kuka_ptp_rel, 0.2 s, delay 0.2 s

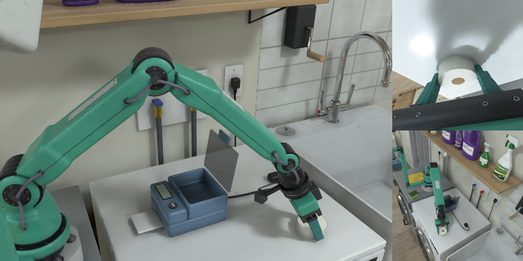R joints 15 47 86 22 0, 606 -166 870, 40 -11 -91, 26 96 0, 66. Camera 56 -704 1498, 37 81 -46, 91 -41 -1

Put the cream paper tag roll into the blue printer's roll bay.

PTP_REL {A1 0.19, A2 -4.40, A3 2.12, A4 2.28, A5 -0.17}
GRIP(56.4)
